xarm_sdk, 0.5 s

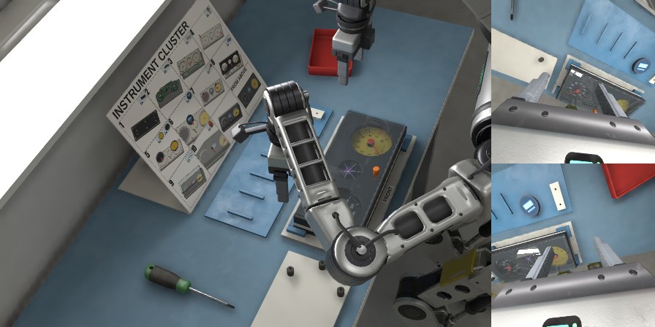R 386 -97 160, 0 0 -100, -14 -99 0, 76. L 423 248 174, 0 0 -100, 11 -99 0, 90. Base. Camera 135 1038 1245, 27 -57 -77, -94 -34 -8
right.set_servo_cartesian([385.9, -96.8, 159.8, 180.0, 0.0, -8.1])
right.set_gripper_position(587)
left.set_servo_cartesian([423.4, 247.6, 173.9, -179.9, 0.0, 6.5])
left.set_gripper_position(695)
base.move(0.0, 0.0, 0.0)

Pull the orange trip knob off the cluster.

right.set_servo_cartesian([351.1, -115.7, 137.7, 179.9, -0.2, -28.1])
left.set_servo_cartesian([361.8, 184.1, 144.0, -180.1, 0.0, 23.2])
base.move(-0.1, 0.0, 0.0)
